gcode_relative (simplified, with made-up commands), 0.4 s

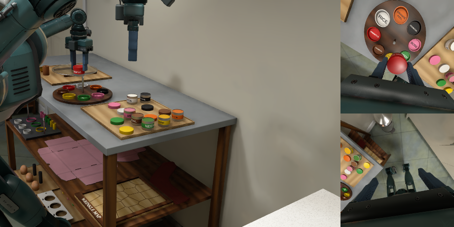R 413 -55 1168, 0 0 -100, 0 -100 0, 110. L 188 576 963, 0 0 -100, 83 -56 0, 51. Base. Camera 416 -1039 1368, 10 93 -35, 99 -8 6

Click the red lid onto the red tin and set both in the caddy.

T2 G91 G1 X-50.4 Y74.9 Z2.2 A0.2 B0.0 C4.7 S38.6
